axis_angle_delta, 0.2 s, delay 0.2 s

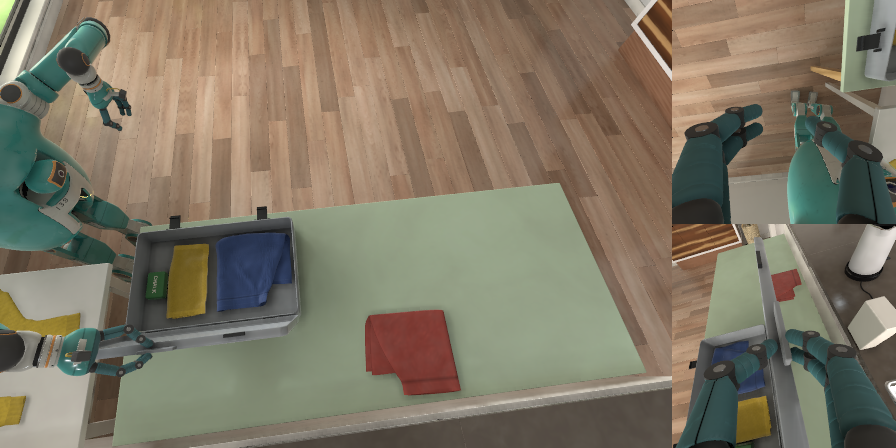R 713 -493 473, 77 11 -63, 4 -99 -12, 9, tips 0 -16 146, 12 10 147, -12 11 147. L 337 232 362, 0 1 -100, 0 -100 -1, 47, tips 0 33 146, 12 -32 147, -12 -32 147. Base. Camera 1138 -510 1269, -3 41 -91, 100 9 0

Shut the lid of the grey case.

right position: -0.7 3.8 0.9; rotation: -0.86 -0.31 0.40 4.7; gripper: 0.0; thumb: 0.0 1.8 -0.8; index: 0.0 -1.1 -0.5; middle: 0.0 -1.4 -0.6
left position: 0.0 0.0 0.0; gripper: 4.7; thumb: 0.0 0.0 0.0; index: 0.0 0.0 0.0; middle: 0.0 0.0 0.0
base: 0.0 0.0 0.0
